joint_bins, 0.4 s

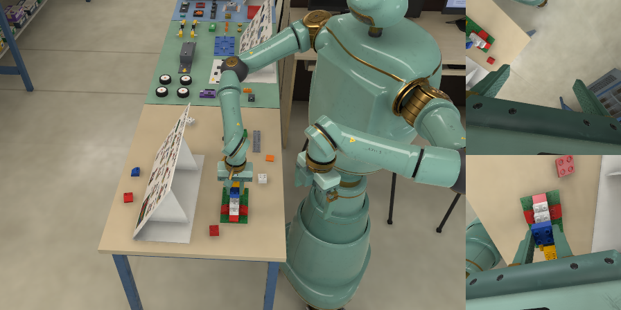R joints 78 12 -101 77 -129 89 -18, 467 -38 117, 0 -2 -100, 87 -50 1, 31. L joints 120 57 -108 114 139 -107 89, 411 269 375, 0 0 -100, 0 100 0, 110. Torso joints 424. Base. Camera 922 790 1213, -34 -63 -70, -88 47 0

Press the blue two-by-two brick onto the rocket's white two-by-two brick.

121 124 128 117 128 123 129 45 128 129 128 128 128 128 127 255 128 128 128 128
